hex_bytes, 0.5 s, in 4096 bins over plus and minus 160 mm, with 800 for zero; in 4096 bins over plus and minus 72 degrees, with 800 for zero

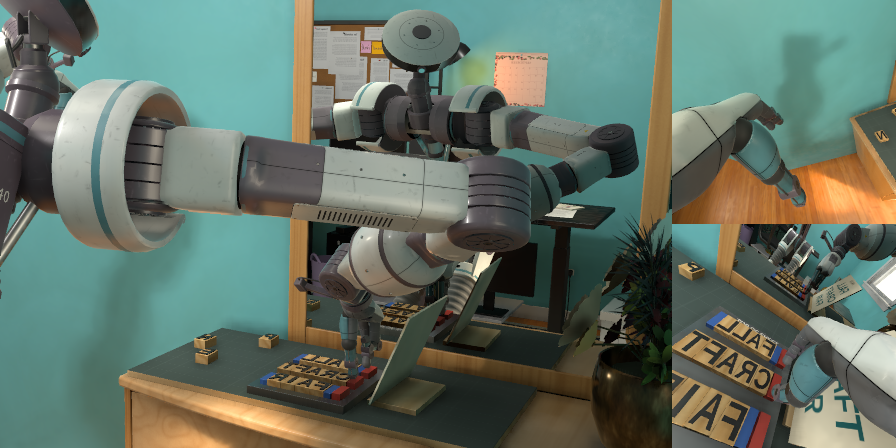R 67 577 1626, 1 100 1, 45 -1 89, 25, tips 22 27 153, 22 91 155, 9 54 90. L -597 164 1882, 0 100 0, -25 0 -97, 119, tips 22 14 152, 30 -130 154, 6 -130 154. Camera 649, 1 17 98, 100 -3 0

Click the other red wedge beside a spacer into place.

801A2E8997F77F9800C1B800800800800800800800800800800801800800800800000800800800800800800800800800
